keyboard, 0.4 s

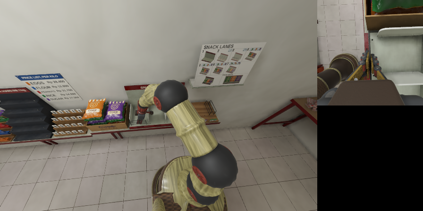R -172 845 452, -25 97 -2, -10 -1 100, 3. Base. Head -6 53. Camera 1789, 0 80 60, 100 0 0

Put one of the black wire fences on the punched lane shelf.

> d3 f3 w5 x3
